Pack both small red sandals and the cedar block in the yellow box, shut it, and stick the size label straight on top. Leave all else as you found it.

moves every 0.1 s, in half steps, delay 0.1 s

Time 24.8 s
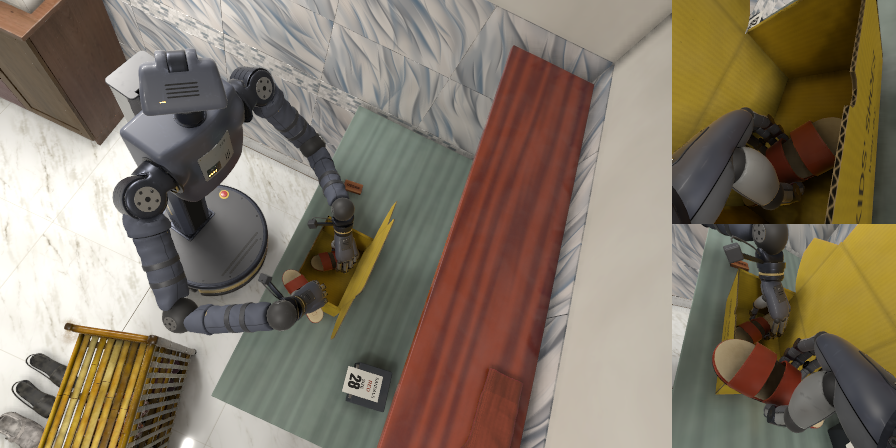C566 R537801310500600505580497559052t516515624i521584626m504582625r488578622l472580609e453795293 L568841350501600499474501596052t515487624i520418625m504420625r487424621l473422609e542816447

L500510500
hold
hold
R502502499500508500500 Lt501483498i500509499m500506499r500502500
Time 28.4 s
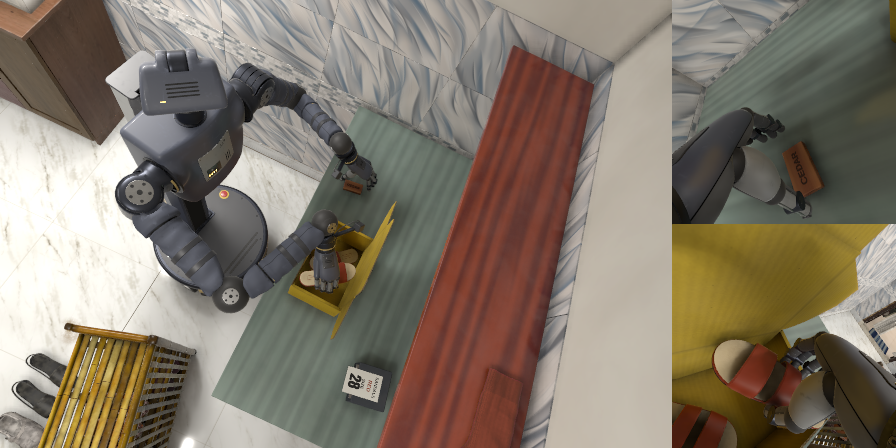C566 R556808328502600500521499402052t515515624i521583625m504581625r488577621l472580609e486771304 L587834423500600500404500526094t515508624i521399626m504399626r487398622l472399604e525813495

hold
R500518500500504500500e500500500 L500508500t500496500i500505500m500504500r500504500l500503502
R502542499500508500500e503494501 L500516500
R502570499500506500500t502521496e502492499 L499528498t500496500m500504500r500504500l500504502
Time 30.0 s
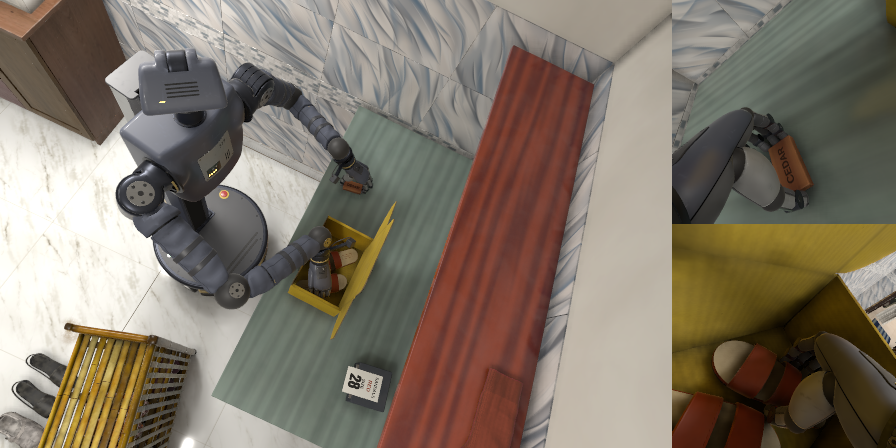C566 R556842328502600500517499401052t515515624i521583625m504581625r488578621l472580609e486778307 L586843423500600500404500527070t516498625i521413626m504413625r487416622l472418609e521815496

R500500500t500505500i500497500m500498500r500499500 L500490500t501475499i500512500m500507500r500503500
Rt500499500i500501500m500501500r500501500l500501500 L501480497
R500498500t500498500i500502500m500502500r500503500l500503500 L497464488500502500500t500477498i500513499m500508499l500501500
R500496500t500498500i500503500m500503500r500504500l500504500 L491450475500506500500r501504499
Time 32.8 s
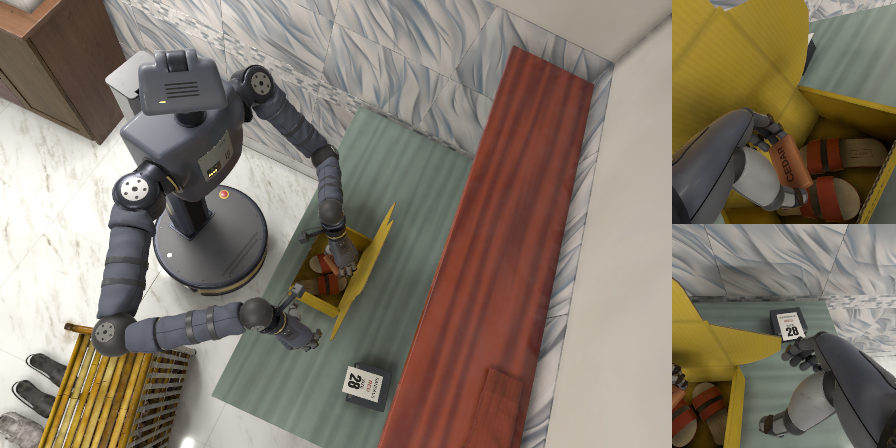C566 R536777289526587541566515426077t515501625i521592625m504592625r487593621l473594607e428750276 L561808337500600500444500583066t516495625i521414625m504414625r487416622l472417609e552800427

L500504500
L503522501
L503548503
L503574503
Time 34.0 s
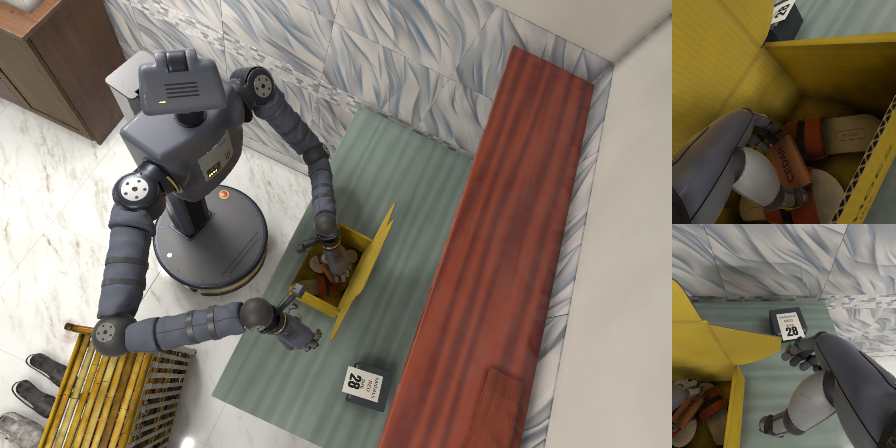C566 R536777289526587541566515426077t515501625i521592625m504592625r487593621l473594607e428750276 L562834338500600500444500583066t516495625i521414625m504414625r487416622l472417609e545810435

hold
L500498500t500482499i500509500m500506500r500503500
L500496500t500494500i500503500m500502500r500501500
Lt500501500i500499500m500499500r500499500l500499500
L500494500t500502500i500498500m500498500r500498500l500497500
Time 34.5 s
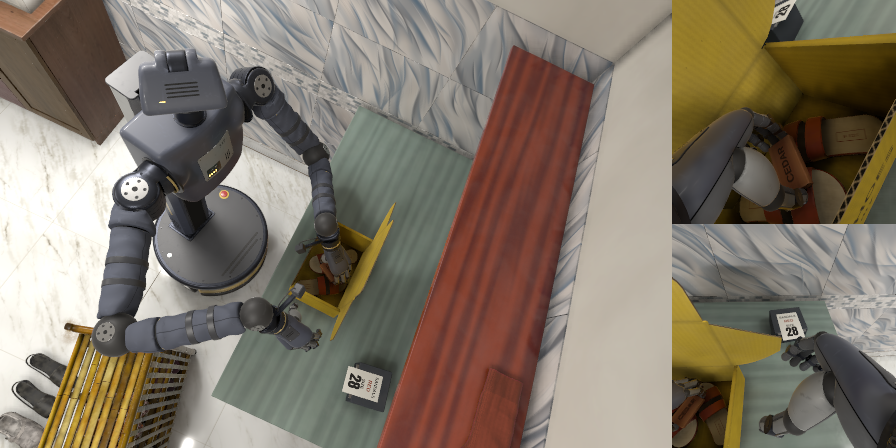C566 R536778289526587541566515426077t515501625i521592625m504592625r487593621l473594607e428750276 L562834337500600500444500583068t516496625i521414625m504414625r487415622l472417609e546810434

L500484500t500503500i500497500m500496500r500496500l500496500
L498472501t500503500i500496500m500496500r500495500l500496500
L498450501t500504500i500494500m500494500r500492500l500490498
L499428503t500502500i500495500
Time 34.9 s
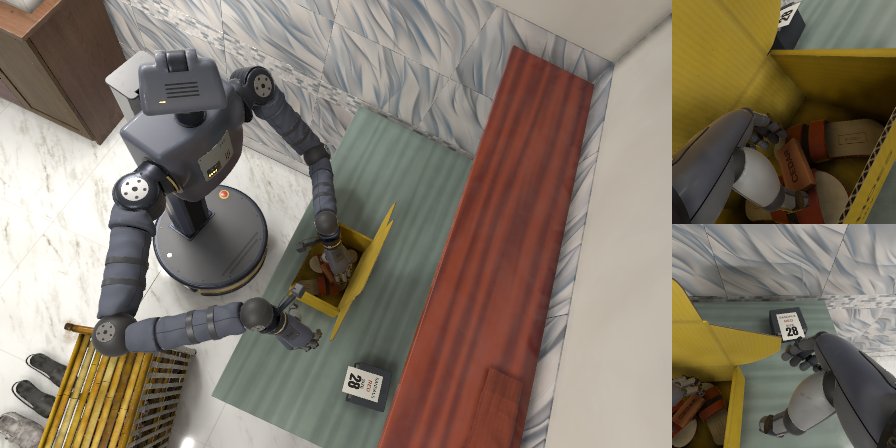C566 R536778289526587541566515426077t515501625i521592625m504592625r487593621l473594607e428750276 L562827338500600500444500583076t516500625i521409625m504409625r487409622l472410609e547808433

L498414501e525464478
L496412502
L496426502
L496450502
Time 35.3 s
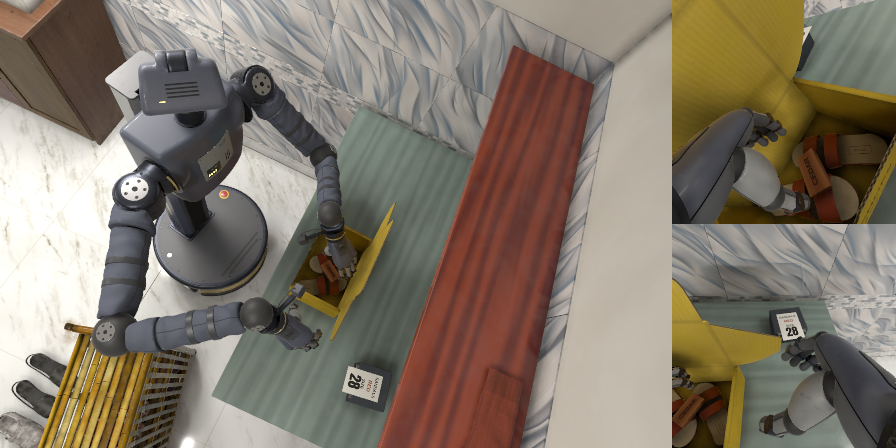C566 R536777289526587541566515426077t515501625i521592625m504592625r487593621l473594607e428750276 L561810338500600500444500583080t516501625i521406625m504406625r487406622l472405607e552801428

L498476501
L500492500
hold
hold
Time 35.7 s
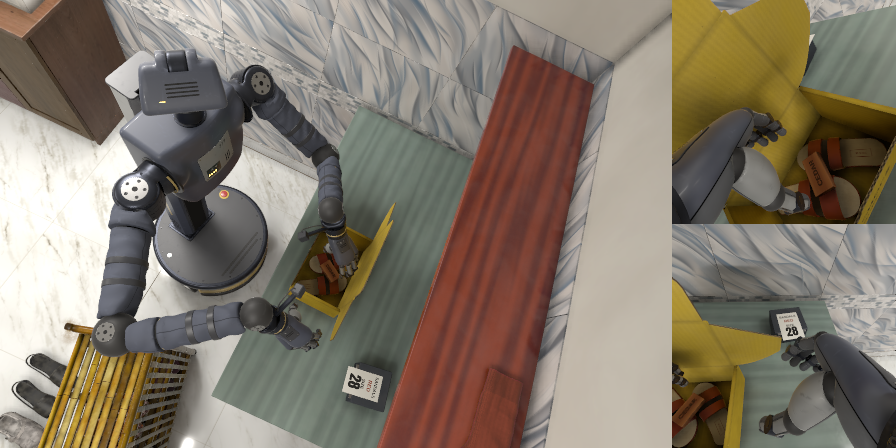C566 R536778289526587541566515426077t515501625i521592625m504592625r487593621l473594607e428750276 L561806338500600500444500583080t516501625i521406625m504406625r487406622l472405607e552799427

R507492490504498494500t500504500i500495500m500496500r500495500l500496501 L504496518497496503500t499496500i500504500m500504500r500503500l500510502
R515486480508494488500t500511500i500488500m500488500r500487500l500489502 L509492540491494509500t499489500i500511500m500512500r500511500l500519503
R525482472513490481500t500511500i500488500m500488500r500487500l500489501 L515488570485492515500t500489500i500512500m500512500l500518502
R534482463519486474500t500511500i500488500m500488500r500488500l500487500 L519482592481490521500t500489500i500511500m500512500r500511500l500513500
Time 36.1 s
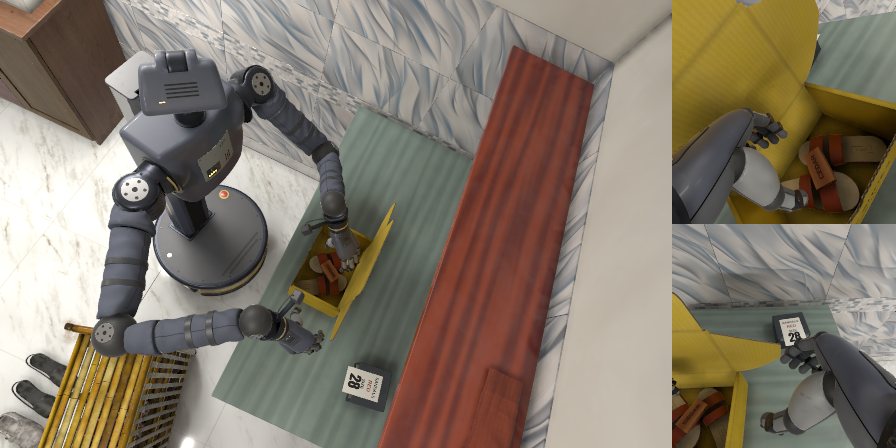C566 R539775286531582547570513430058t515509625i521582625m504583625r488582621l473584609e428752276 L562805346494600494441501581062t515492625i521415626m504416625r487415622l472421609e553802435

R538494457519484470500t500510500i500488500m500488500r500489500l500489500 L521478607480490524500t500490500i500512500m500512500r500512500l500504500
R539514454519484470500t500510500i500495500m500495500r500495500l500495500 L522476610479488527500t500490500i500511500m500511500r500512500l500502500
R537536455519486470500t500508500i500495500m500495500r500495500l500496500 L525476611479488527500t500491500i500505500m500505500r500506500
R535550456519488470500t500502500i500497500 L529476610478486525500t500500499i500502500r500504499
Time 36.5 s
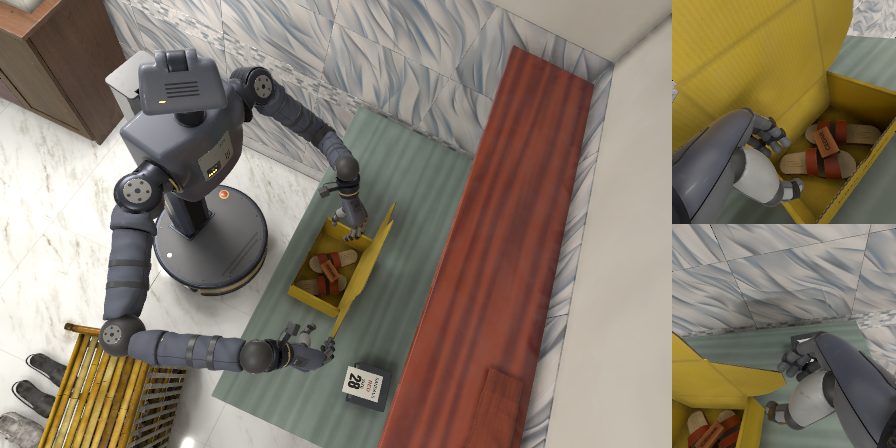C566 R548777277541566563580506441038t515521625i521573625m504573625r488573621l473575609e431760277 L567800368477594477434502575038t515481625i521428626m504428625r487427622l472426609e550808457

R528548464516490476500t500508498i500492499m500495499 L539472603478484525500t501493498i500506499m500503499
R520538476510494483500t500503500i500498500m500499500 L551470596479480522500t500499500i500502500m500501500
R510520489505496491500t500511498i500496499m500497499 L561466589480476520500t500490499i500505499m500502499
Rt500498501i500503501m500501501 L568464584481474517500t499500501i500498500m500500501
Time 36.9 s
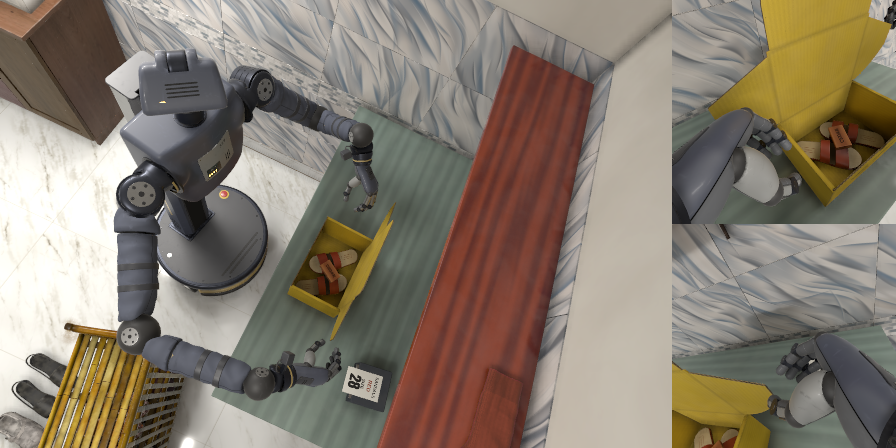C566 R553784271545554571584500446027t515526624i521567625m504570625r488571621l473573609e436769278 L577793389467585458423502564031t515477624i521431625m504430625r487429621l472427609e545809475

R500498500i500503500m500501500 L571464576481474517500t500496500i500502500m500502500
L572466564479474518500t500503501i500498501m500500501
L576476534479474516500
L580486502475476513500i500498500m500499500e506508469
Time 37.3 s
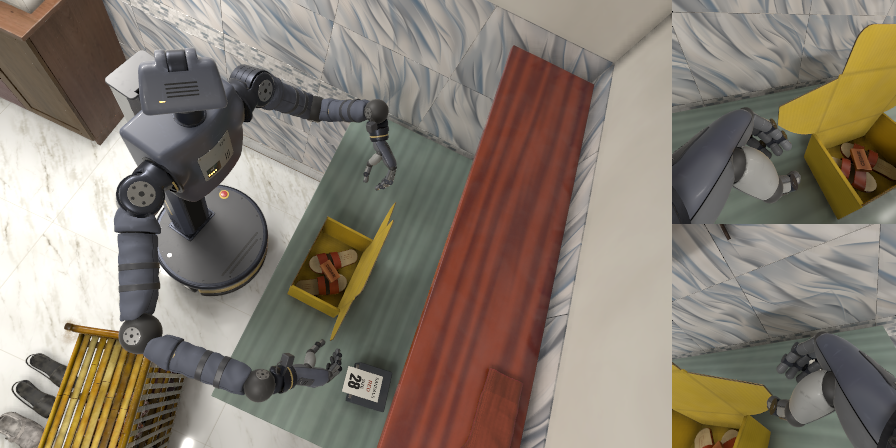C566 R553784271545554571584500446032t515524625i521570625m504571625r488571621l473573609e436769278 L593785401467572439412500547031t515476624i521431626m504430626r487429621l472427609e544808479

L581496471474478511500
L577502451474480511500
L559504454480484509500
L538502468486490504500
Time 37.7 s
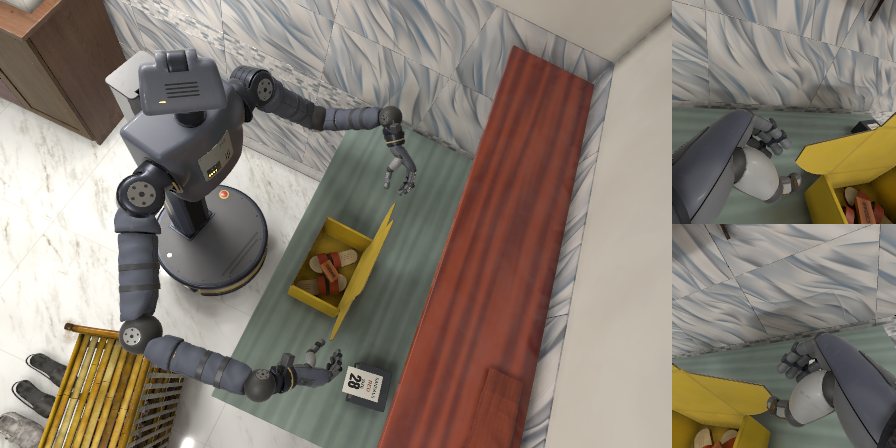C566 R553784271545554571584500446032t515524625i521570625m504571625r488571621l473573609e436769278 L609784393471557423406499534032t515477625i521430625m504430625r487429621l472427609e546810469

L519500483494494501500
hold
hold
hold
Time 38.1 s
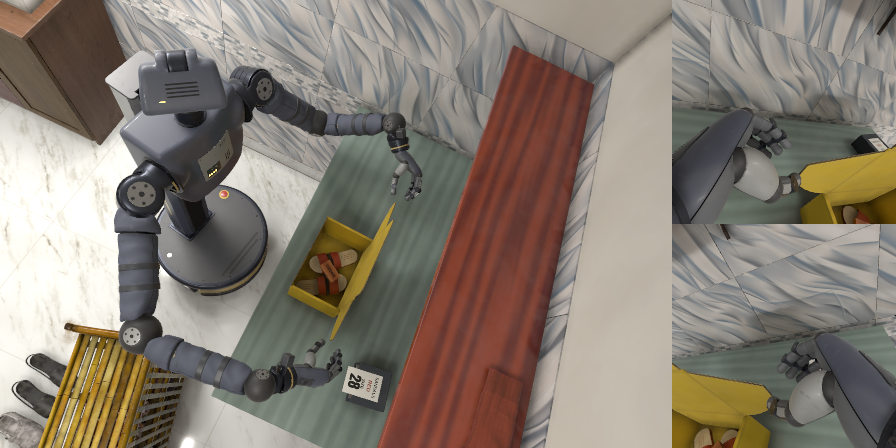C566 R553784271545554571584500446032t515524625i521570625m504571625r488571621l473573609e436769278 L611784391473555421405500532032t515477625i521430625m504430625r487429621l472427609e547810467

R505500515t500505499i500497500m500496500r500496500l500496500 L487500486t500495500i500504500m500504500r500503500l500504500
R510500533t500506499i500496500r500495500l500495500 L476500471t500494500i500505500m500505500r500504500l500505500
R518500551500502500500t500505500m500496500l500495500e499494498 L468500453498498501500t500494500i500505500m500505500r500504500l501505500
R527500562t500503500i500496500m500496500r500495500l500495500e504488498 L464500439t500495500i500505500m500505500r500504500l501506500
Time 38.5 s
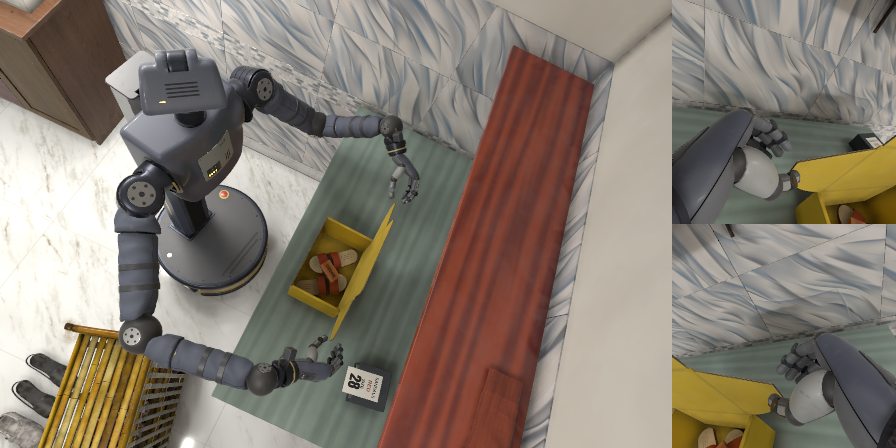C566 R555784277546554571584500445023t515529624i521567625m504567625r488567621l473568609e436769278 L607784385473554420405500531022t515471625i521434625m504434625r487432621l472431609e545811464

R533500569t500503500i500496500m500496500r500495500l500495500 L464500433t500495500i500505500m500505500r500504500l500506500
R531500565t500503500i500496500m500496500r500495500l500496500 L467498436t500495500i500505500m500505500r500504500l500505500
R524500549t500503500i500496500m500495500r500495500l500496500 L476500450t500495500i500505500m500505500r500504500l500505500
R516498530t500503500i500496500m500496500r500495500l500496500 L485500465t500495500i500505500m500505500r500504500l500505500
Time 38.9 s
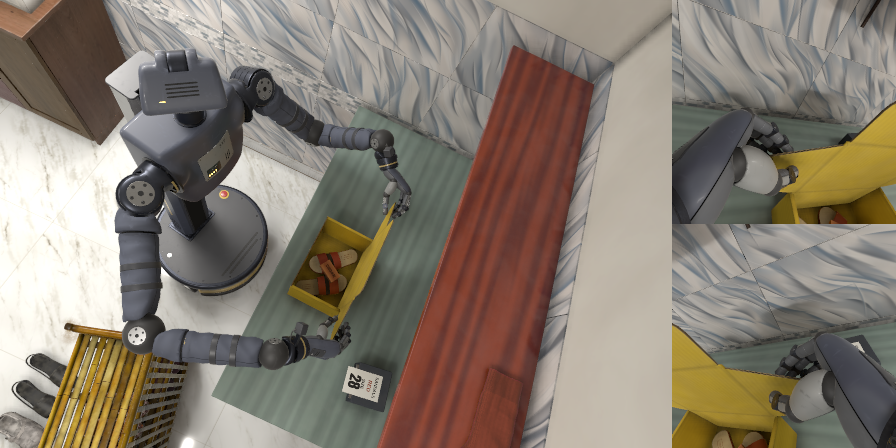C566 R561784290546554570584500445015t516532624i521562625m504562625r488561621l473563609e439767278 L600784372474554420405500531011t515466625i521440625m504440625r487437621l472438609e544813457

R507500516t499503500i500496500m500495500r500495500l500496500 L493500484t500495500i500505500m500505500r500504500l500505500
Rt499504500i500496500m500495500r500495500l500496500 Lt500495500i500506500m500505500r500504500l500506500
Rt500504500i500496500m500495500r500495500l500496500 Lt500495500i500506500m500505500r500504500l500506500
Rt500504500i500496500m500495500r500499500l500496500 Lt500498499i500502500m500501500r500506500l501501500
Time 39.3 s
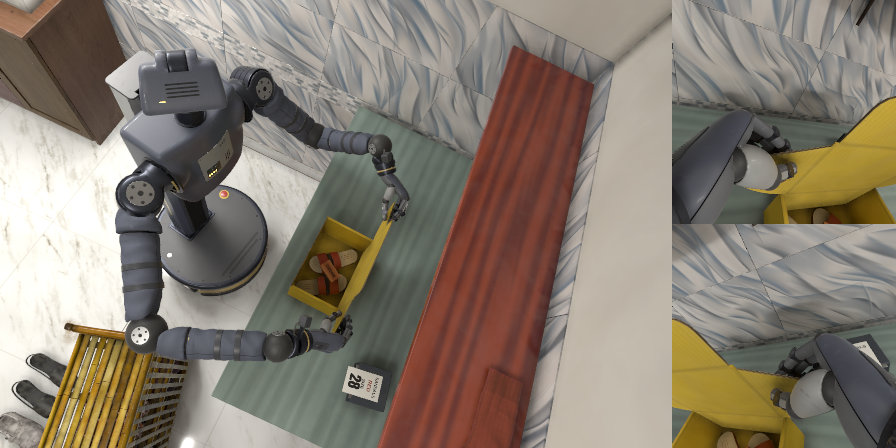C566 R562784292546554570584500445006t515536624i521557625m504556625r487555622l473558609e440767278 L600784370474554420405500531001t515462625i521446626m504446626r487442621l472444610e544813456

Rt500504500i500496500m500495500r500501500l500495500 Lt500491496i500503498m500501498r500508500l501502499
Rt500499500i500495500 Lt501485494i499505497m500502498l501502499
Ri500495500m500500499l500501500 Lt502481493i499507497m500504498r501502499l500501499
Rt500507498i500498499m500498499r500499500l500499500 Lr501504499
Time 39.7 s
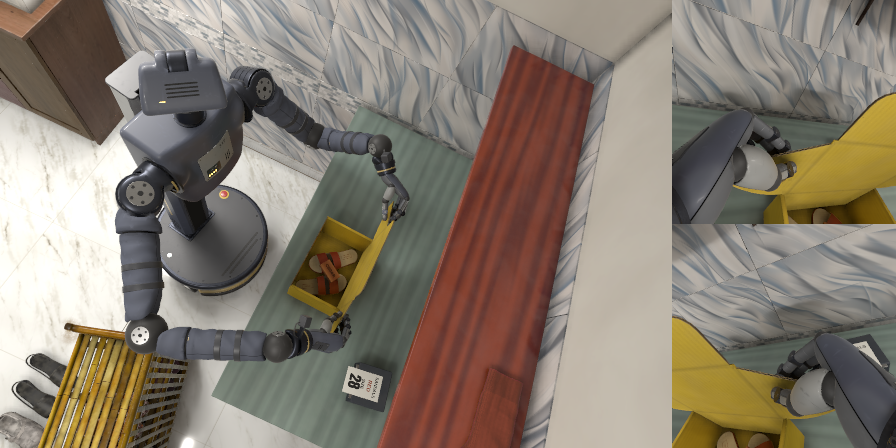C566 R562784292546554570584500445002t515536625i521552626m504553626r487556622l472554609e440767278 L599784369474554420405500531000t515461624i520447625m504446625r487447622l472445609e544813456

Rt501514496i500497498m500498499r500498499 Li500507497
Rt502519493i499494496m500495498l500499500 Lt501484494m500504498r501503499
Rt502516494i499492496m500494497r500498499l501498499 Lr501504498
Ri499491496m500493496 Lr501504498
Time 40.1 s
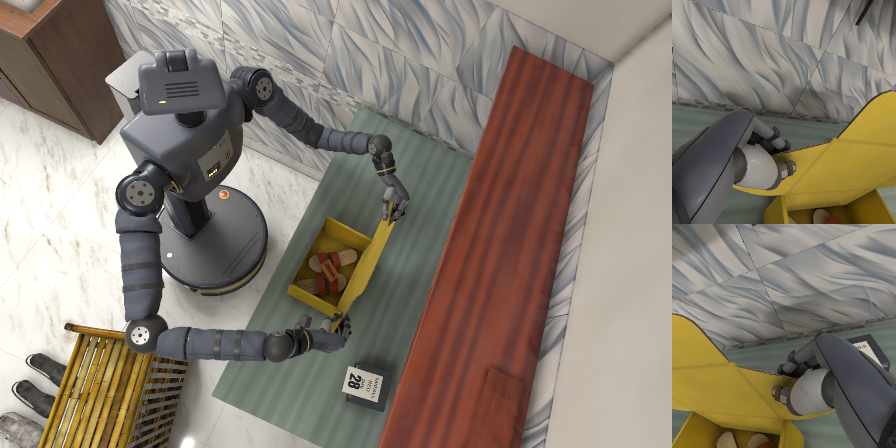C566 R562784293546554570584500445000t515540624i520553625m504553625r487554621l472554609e440767278 L600784370474554420405500531000t515460624i521447625m504446625r487447622l472445609e544813456

Rm501493497 Li499508497r500503498
R498498501500504500500 L498500501500496500500
R495498502500510500500t501515494i500492497l499500500 L495500502500490500500
R489500505500518500500 L486500504500482500500
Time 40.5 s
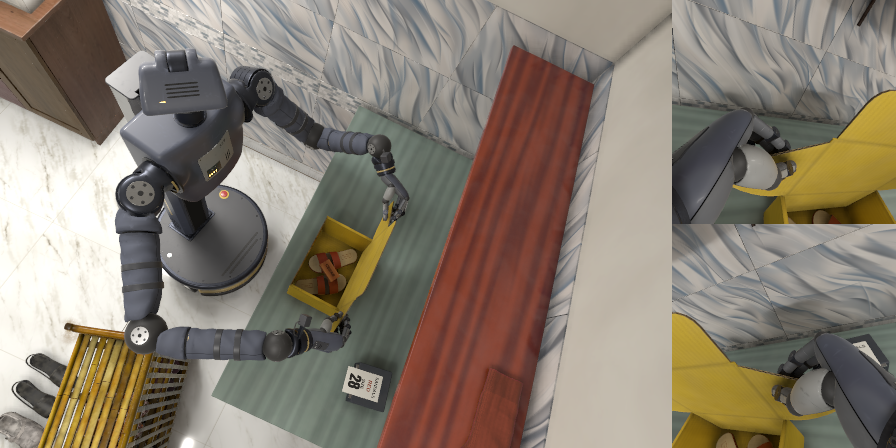C566 R562784293548554569582500443000t515539624i520552625m504552625r487554621l472554609e439766278 L599784370476554419404500528000t515460624i521447625m504446625r487446621l472445609e544814456

R484500509500528500500 L481500506500474500500
R482500514500534500500l501499500 L478500505500468500500
R481500517501534502500e478506499 L477500503500464500500
R486502517503536501500 L478502501500464500500
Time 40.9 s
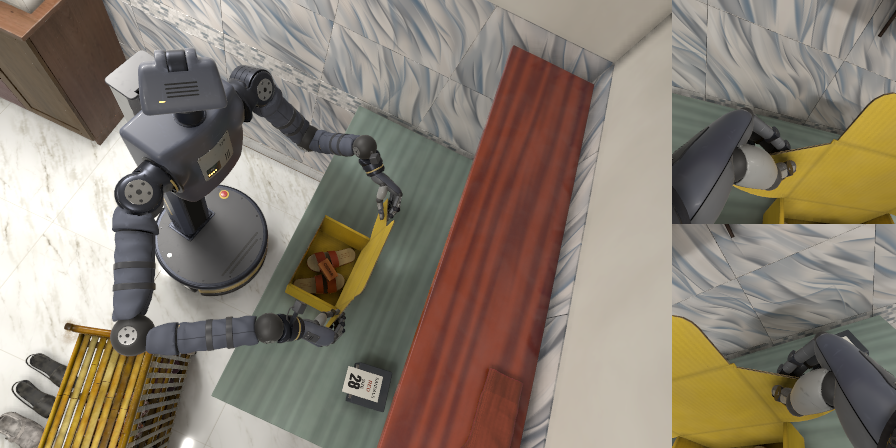C566 R559784295562555556567500426000t515539624i521552625m505552625r487554621l472555609e432764277 L596784371495554416400501506000t515460624i520447625m504446625r487446621l472444609e538819454

R488502518504538498500 L477502497498462501500
R489502520502538495500 L476502495496462502500
R491502524504538494500 L475504493494462501500e463520466
R493502525507540490500 L476504491490462498500e476512484
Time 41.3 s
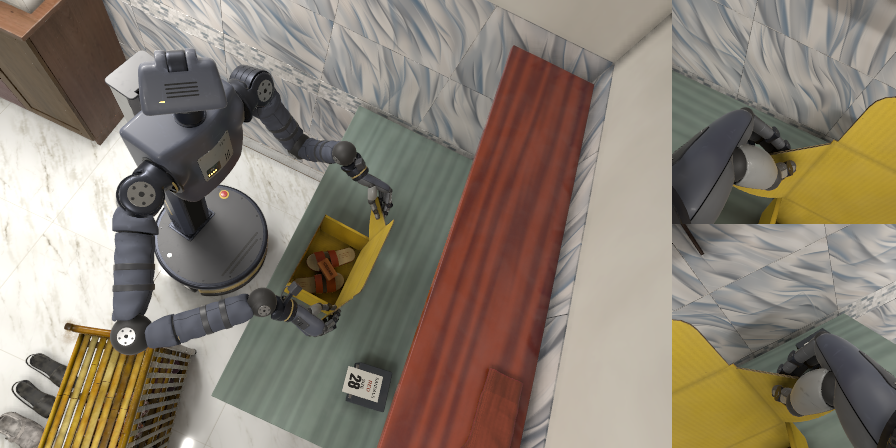C566 R556784298577552537544499410000t515539624i521552625m505552625r487554621l473554609e432771278 L592784371519552417403501478000t515460624i520447625m504446625r487446621l472444609e530823448

R496504526506540489500 L477504488488462499500e489506496
R499504527504538489500 L478506486488464499500e489504485
R499504527504538489500 L478506484489464496500e493502479
R499502527504538489500 L478504484491464495500e506496480
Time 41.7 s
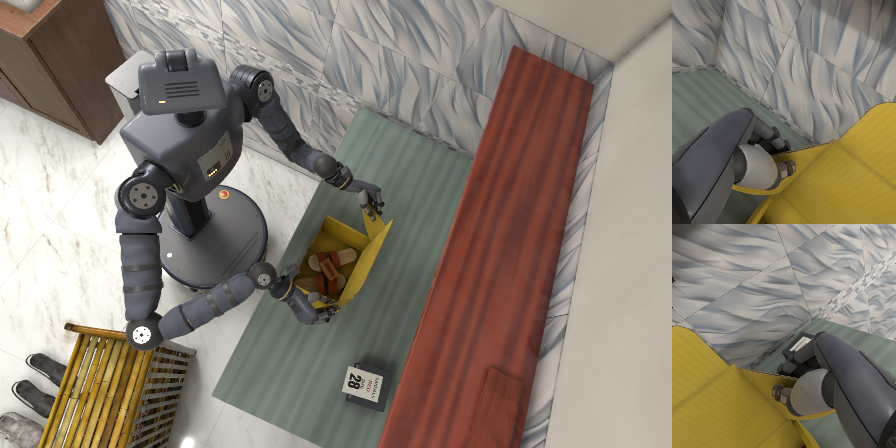C566 R555785302588545515517499401000t515539624i521552625m505552625r487554621l473554609e440779282 L588785369543545422413500452000t515460624i520447625m504447625r487447621l472445609e528824445

R500502529503538488500 L478504484490464493500e517488479
R500504530501536487500 L478504484488464492500e515488474
R498508531500534485500t502515495i499493497m500493496l499499500e559552544 L477506482487466490500m500503499r501501500e498496466
R493510534501530482500e545566552 L470510482488470488500e480504465
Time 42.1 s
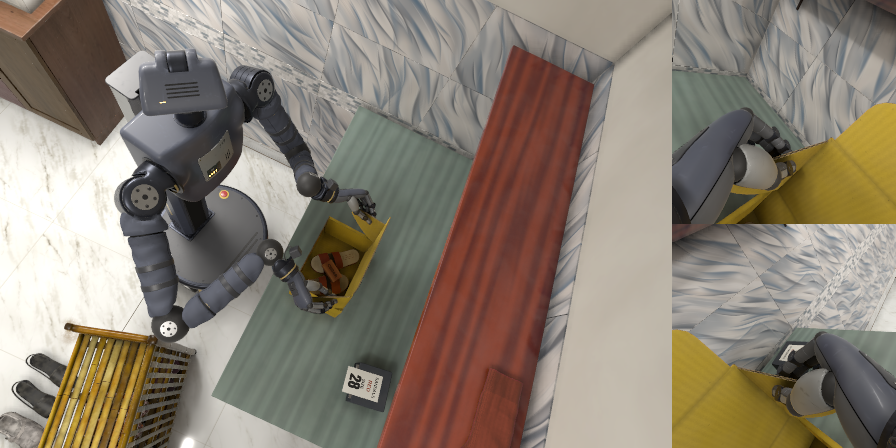C566 R555785306593536491491499400000t515539624i521553625m504552625r487554621l473553609e452788289 L584785367566536434429500430000t515460624i520446625m504447624r487448620l472445609e530823440

R483518536499520478500e519572553 L461516486485480485500
R474526535498512475500e492570545 L456524495483490481500
R467534530496506476500e467566539 L457534506485498480500
R465538524496502476500e452560534 L460540513485500480500
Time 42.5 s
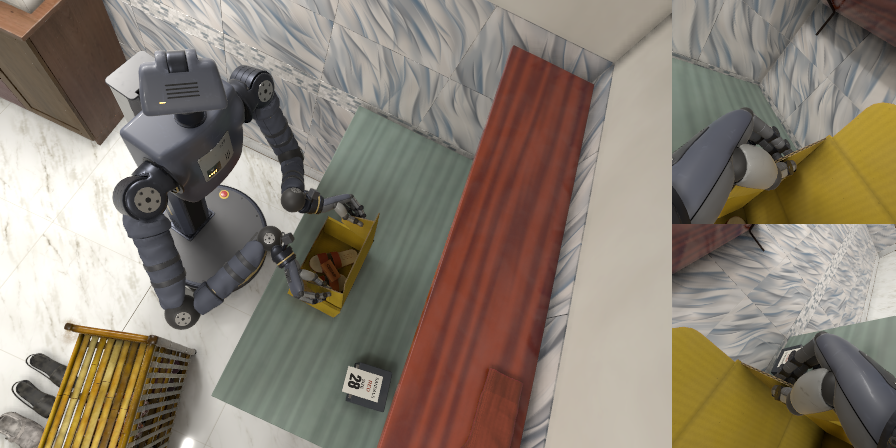C566 R550789312596519480480500402000t515539624i520553625m504552624r487553621l472553609e451803298 L576789367576519438437500423000t516460624i520446625m504447625r488448621l472445609e523826442

R465544520497500477500e444556531 L463544516486502482500
R469544514497498479500e444550531 L469546514486502484500e461518550
R478538510497500484500e455538526 L476538510490502487500e466514537
R485528506498500490500e469524520 L485528505494502492500
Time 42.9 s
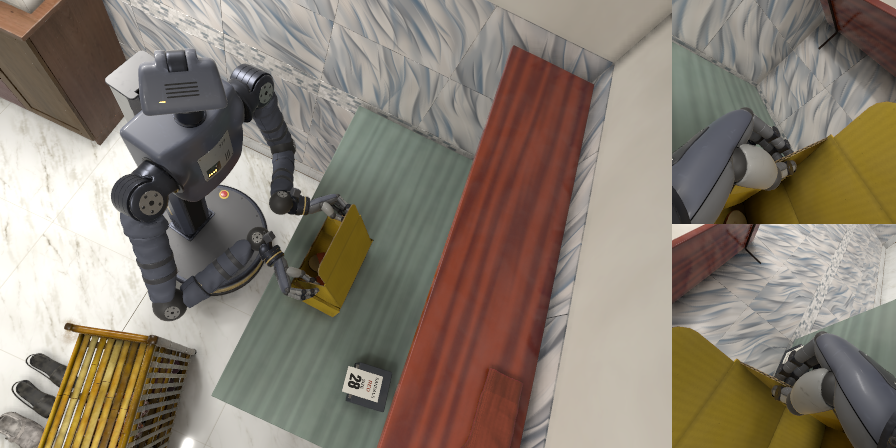C566 R543796315598503480480500402000t515539624i520553625m504553625r487553621l472553609e440812304 L570796371578503437437500422000t515460624i521446625m503446625r488447621l472445609e516830452

L494516501
hold
R503506501 L500506496501502502500
hold
hold
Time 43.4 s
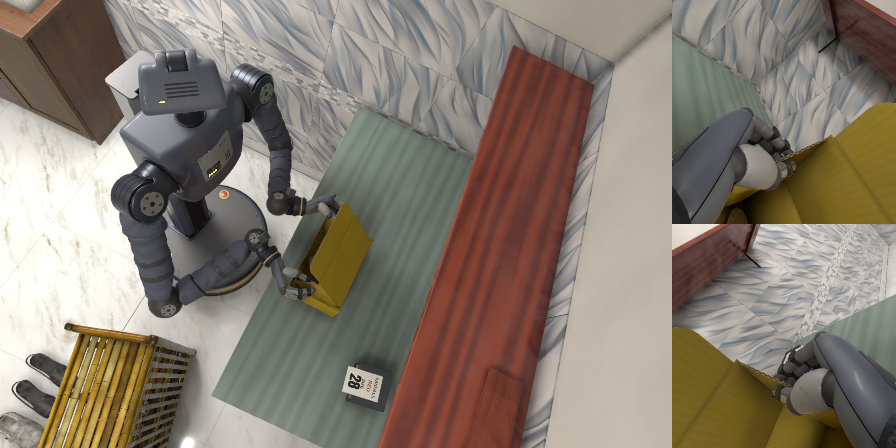C566 R542797316598500480480500402000t515539624i520553625m504553625r487553621l472553609e438814305 L569797371577500437437500423000t515460624i521446625m503446625r488446622l472445609e515830454

R500506500t501511496i500495498m500494497e496508506
Rt500503499i500499499m500498499e492512512
R498504501t500499500i500501500m500501500r500501500l500501500
R496504502t500498500i500502500m500502500r500503500l500503500e489512516
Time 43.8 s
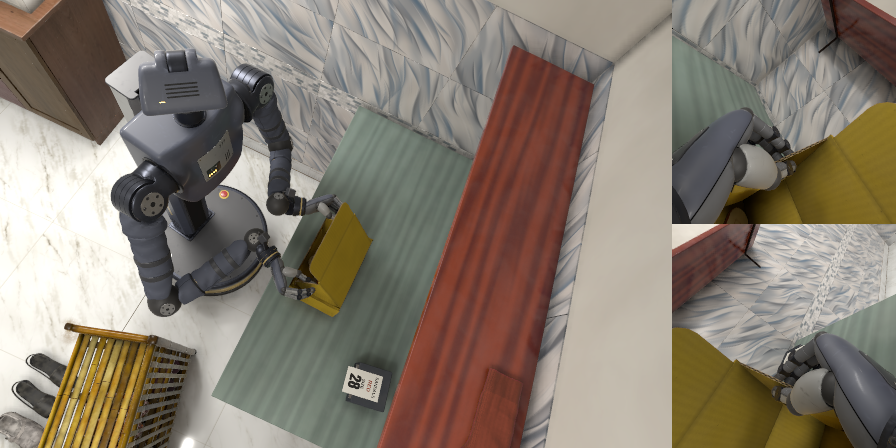C566 R542797316598500480480500402001t515538624i521554625m504554625r487554621l472553609e437815307 L569797371577500437437500423000t515460624i521446625m503446625r488446622l472445609e515830454

R488504503t500497500i500503500m500503500r500504500l500504500e479520522
R476504506t500496500i500504500m500505500r500505500l500506500e468522523
R459496507498500501500t500488500i500514500m501511499r500513501l499514500e460510509
R451484502495498502500m500513499r500511501l500514500 Lt501485494m501504498r500504498
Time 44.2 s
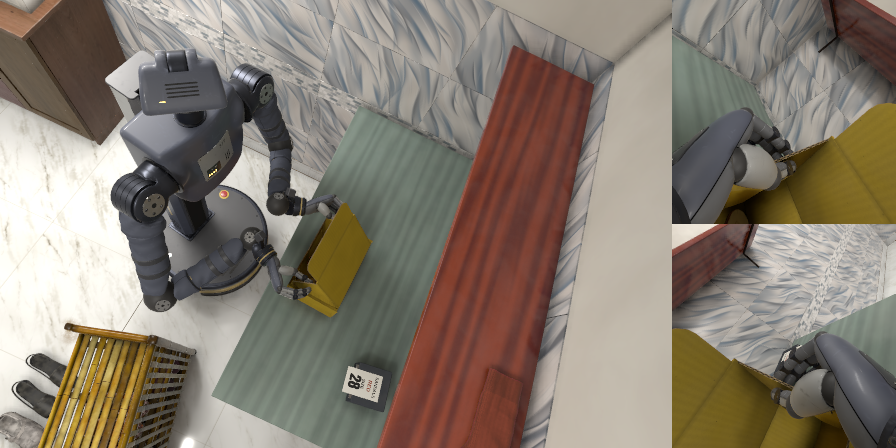C566 R536797317598501480480499402012t515533624i521560625m504560625r487561621l472561609e431818310 L569797371577500436436500423000t515460624i521447625m503446625r488446622l472445609e515830454

R462466493488496507500i500509501m500509500r500509501
R481446482480492513500t500496500l501505500
R501428473475490518500e499452444
R510418467471488519500e507440438
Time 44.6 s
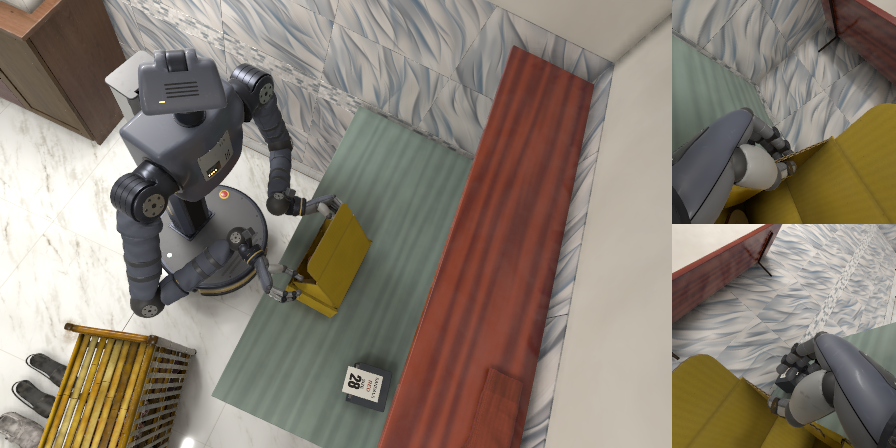C566 R531787314599508485486485402030t515525624i521569626m504569625r487569622l473571609e427812302 L568797371577500436436500423000t515460624i521447625m504446625r487447621l472445609e515830454

R511412467469488520500e507434438
R511412467468488521500e505428441
R514412468468488521500e503424446
R514414472469488520500e503424453
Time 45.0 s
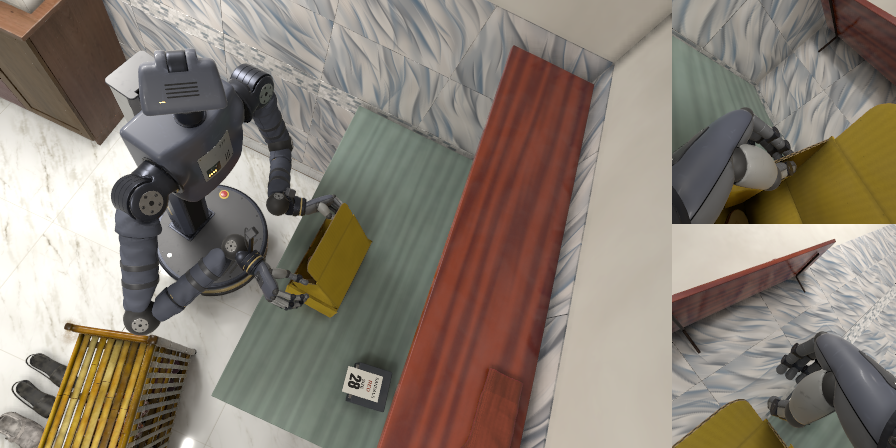C566 R534768307597520490499461408030t515524624i521569626m504569625r487570622l473572609e428796289 L568797371577500436436500423000t515460624i521447625m504446625r487447621l472445609e515830454

R517418488470490522500e519432463
R521422508471492524500e543442473
R530428537472494526500e579450485
R537432558473496527500e607454494 Li500507497
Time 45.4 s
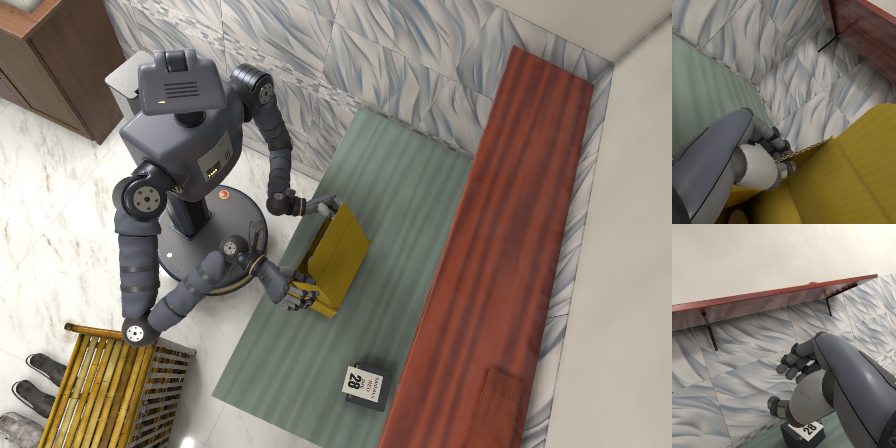C566 R538752309593535491513443419030t515524624i521569626m504569625r487570622l473572609e437783283 L568797371577500436436500423000t515460624i521447625m504446625r487447621l472445609e515830454

R540434570473496527500e621446506
R538438571473496527500e618436516
R533448569473496527500e603432520
R526466565473494527500e578424518
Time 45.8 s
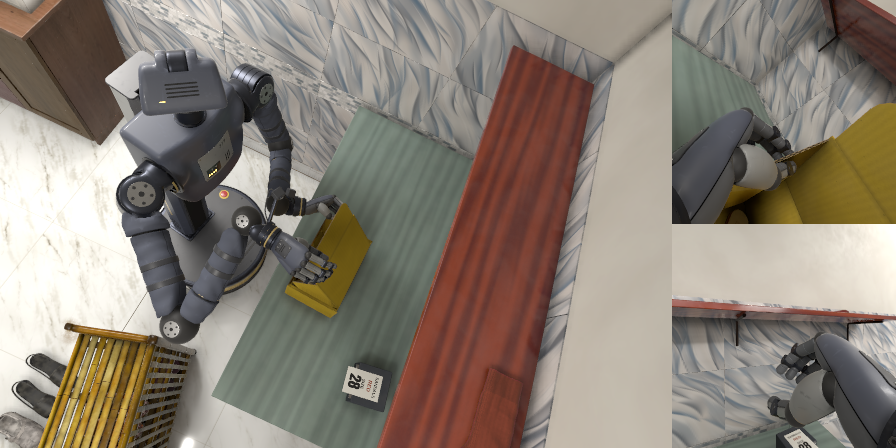C566 R546739324585551484529432432030t515524624i521569626m504569625r487570622l473572609e462770286 L568797371577500436436500423000t515460624i521447625m504446625r487447621l472445609e515830454

R512498558472492526500e547444512
R500528550472490526500e526470508
R492548545472490526500
R489556544471490524500
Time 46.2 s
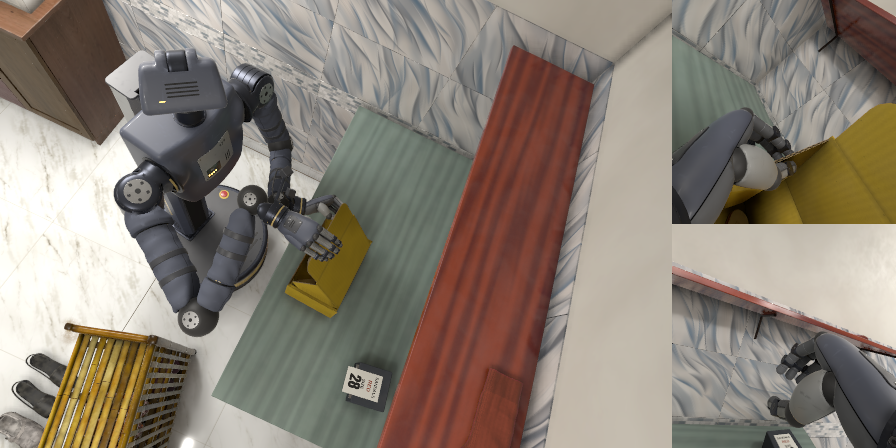C566 R546744335575563477546427450030t515524624i521569626m504569625r487570622l473572609e470762288 L568797371577500436436500423000t515460624i521447625m504446625r487447621l472445609e515830454

R488556542473490523500
R489554540477490523500
R491542530482492519500 Li499506498m500503499
R495528519488494512500
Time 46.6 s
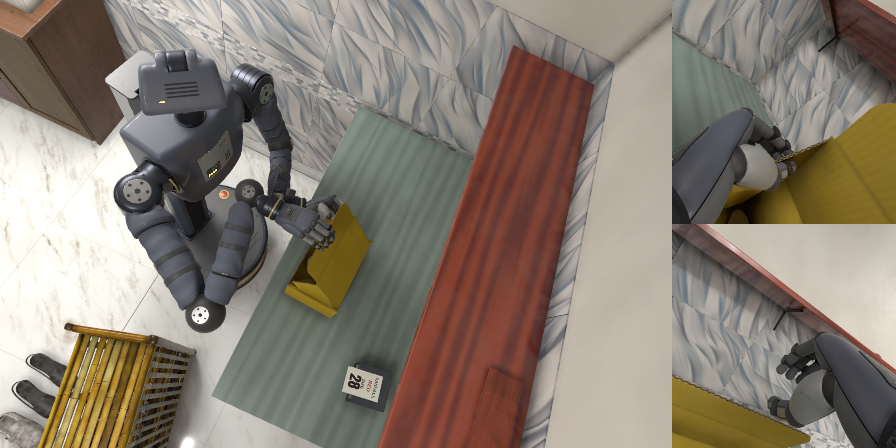C566 R544755343566569470561428467030t515524624i521569626m504569625r487570622l473572609e474762291 L568797371577500436436500423000t515460624i521447625m504446625r487447621l472445609e515830454

R498514510493498505500
hold
hold
hold
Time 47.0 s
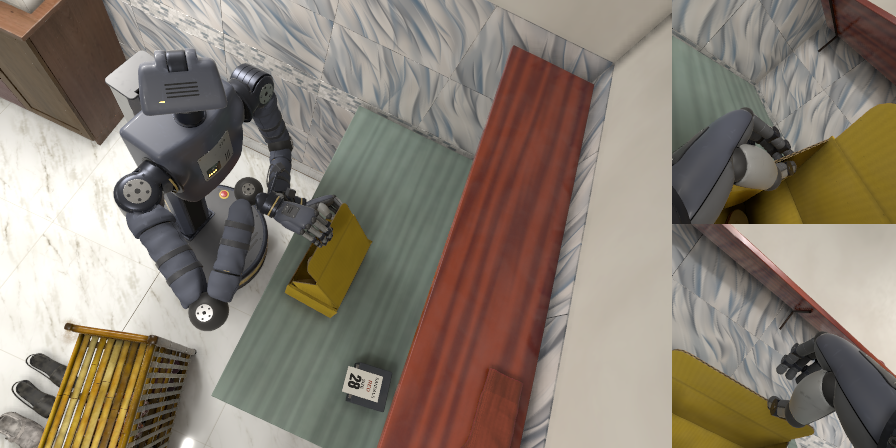C566 R543757344565569469563428470030t515524624i521569626m504569625r487570622l473572609e475762291 L568797371577500436436500423000t515460624i521447625m504446625r487447621l472445609e515830454

R498516501498502496500t500505500i500493500m500495500r500494500l500495500e498502501
R499534503497504493500e499516503
R508544499497504493500t500505500i500493500m500495500r500494500l500495500e496524502
R518544492t500505500i500493499m500495500r500494500l500495500
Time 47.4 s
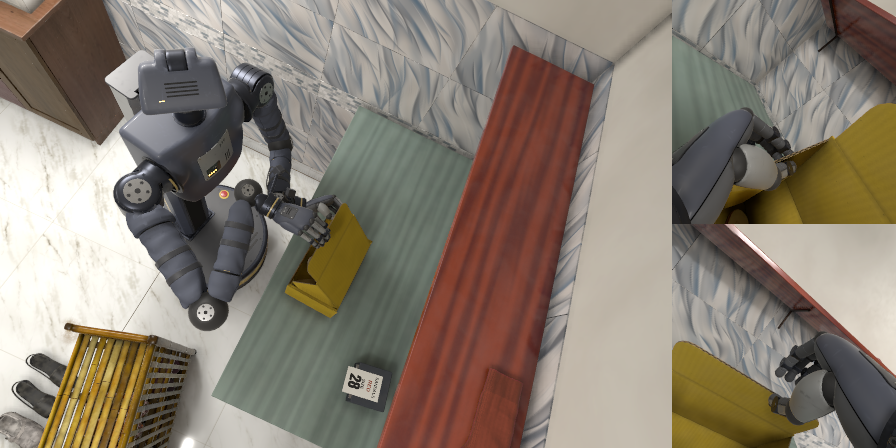C566 R543763344567566466559425470020t515529624i521562626m504565625r487564622l473567609e474765292 L568797371577500436436500423000t515460624i521447625m504446625r487447621l472445609e515830454

R519536489i500493500m500495500r500494500l500495500
R516524491t500504500i500494500m500495500r500494500l500495500
R509512496t500504500i500494500m500495500r500494499l500495500
R504504498t500505500i500494500m500495500r500494500l500495500
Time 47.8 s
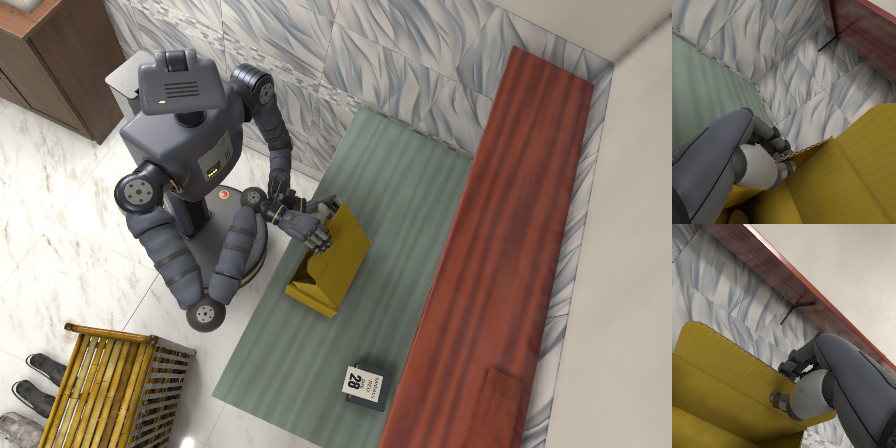C566 R547768342567566466559425470008t515534624i521555626m504559625r487557622l473561609e472768291 L568797371577500436436500423000t515460624i521447625m504446625r487447621l472445609e515830454

Rt500505500m500495500r500494500l500495500
Rt500505500i500498499m500495500l500495500
Rt500502500i500498499m500497500r500499499l500494500
Rt501507498i500494498m500499499r501497499l500493500 Lt501488496i500504498m500503499r500503499
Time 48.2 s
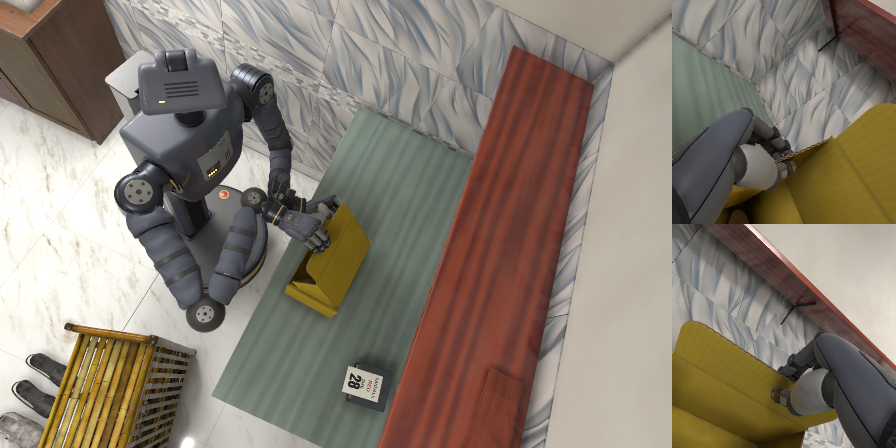C566 R547768343567566466559425470001t515537625i521552626m504553626r487553622l473555610e472768291 L568798371577501436436500423000t515460624i521447625m504446625r487447621l472445609e515830454

Rt502513495i499490497m500499498l500497500 Lt500496499i500501500m500501500r500501500
Rt502518493i499489496m500498498r501497499 L501502502t500501500i500499500m500499500r500499500l500499500
Rt502518493r500497499l501497499 Lt500502500i500498500m500498500r500498500l500498500
Rt502519493i499489496m500497499l501497499 L497502503t500503500i500497500m500496500r500496500l500496500
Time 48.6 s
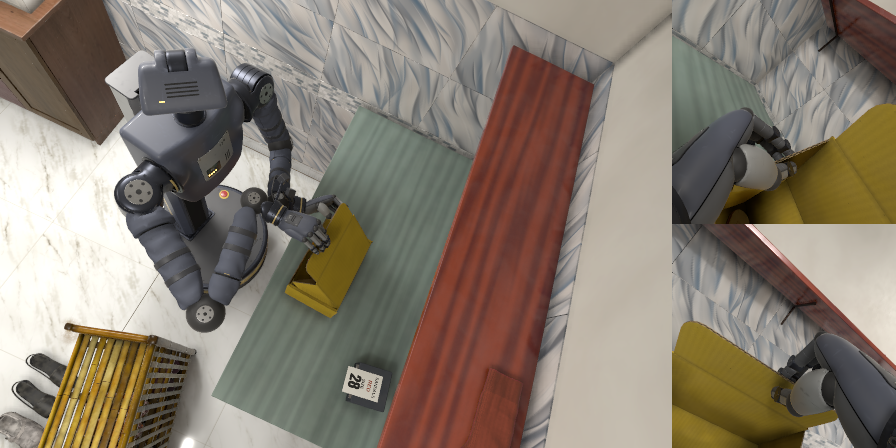C566 R547768342567566466559425470000t515537624i521550626m504552624r488551622l472553610e472768291 L568798371577501436436500423002t515463625i521446625m504445625r487446621l472444609e515830454

L487502510t500503500i500495500m500495500r500495500l500495500
Rt502518493 L478500520t500512499i500488500m500488500r501491500l499491501
L472500536501504502500t500518500i500481501m500482500r500480500l498482501
L475500553503508501500t500524500i500475501m500479500r500476500l498477501
